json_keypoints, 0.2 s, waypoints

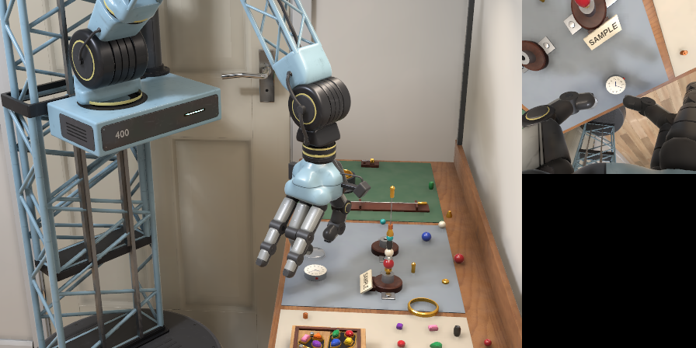R 694 14 57, 0 0 -100, 11 -99 0, 44, tips 0 -35 158, 30 125 157, 0 33 160, -30 125 157. Camera 1590 -971 765, -67 63 -39, 69 72 -2
{"arm": {"points": [693.4, 13.7, 176.9, 690.4, 45.5, 56.9, 697.4, -18.2, 56.9], "thumb": [0.0, -34.7, 157.6], "index": [30.3, 124.9, 156.6], "middle": [0.0, 32.6, 159.8], "ring": [-30.3, 124.9, 156.6]}}

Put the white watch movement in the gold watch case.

{"arm": {"points": [694.5, 9.8, 171.8, 691.6, 41.5, 51.8, 698.6, -21.8, 51.8], "thumb": [0.0, -34.4, 157.5], "index": [30.3, 124.2, 156.5], "middle": [0.0, 32.8, 159.7], "ring": [-30.3, 124.2, 156.5]}}
